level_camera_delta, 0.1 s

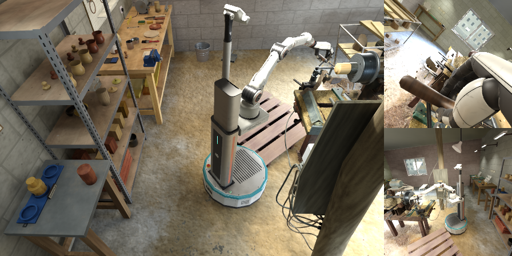R 1085 1113 1843, 39 92 -7, 92 -38 7, 26, tips 22 38 176, 30 86 178, 6 86 177, -17 83 172, -39 84 155. Base. Camera 1387, -4 72 69, 100 5 0

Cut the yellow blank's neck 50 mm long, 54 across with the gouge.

R501500496500501500485t499527492i499485495m500490496r500496499 B500500500
